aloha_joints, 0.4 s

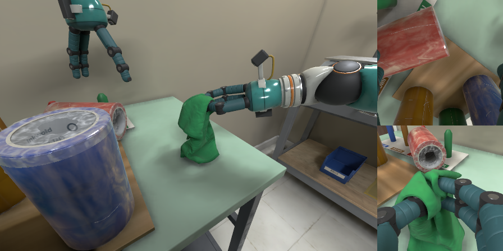R joints 44 50 -45 93 -57 30 -157, 528 -56 134, 34 90 -27, 94 -35 1, 0, tips 0 -10 144, 12 5 145, -12 5 145. L joints 96 45 -78 62 -81 91 -79, 576 189 193, -4 -1 -100, -43 -90 3, 126, tips 0 75 146, 12 -74 147, -12 -74 147. Torso joints 484. Base. Head -2 30. Camera 198 -3 265, 87 -3 -50, -3 -100 0
[1.669, 0.789, -1.359, 1.086, -1.414, 1.584, -1.374, 1.00, 0.000, 0.075, 0.146, 0.012, -0.074, 0.147, -0.012, -0.074, 0.147, 0.773, 0.876, -0.785, 1.630, -0.992, 0.522, -2.746, 0.00, 0.000, -0.010, 0.144, 0.012, 0.005, 0.145, -0.012, 0.005, 0.145, 0.484, 0.000, 0.000, 0.000, -0.035, 0.523]

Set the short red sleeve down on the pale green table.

[1.647, 0.798, -1.347, 0.935, -1.317, 1.659, -1.068, 1.00, 0.000, 0.075, 0.146, 0.012, -0.074, 0.146, -0.012, -0.075, 0.147, 0.773, 0.876, -0.784, 1.630, -0.992, 0.523, -2.748, 0.00, 0.000, 0.017, 0.128, 0.012, -0.015, 0.134, -0.012, -0.016, 0.134, 0.484, 0.000, 0.000, 0.000, -0.035, 0.523]
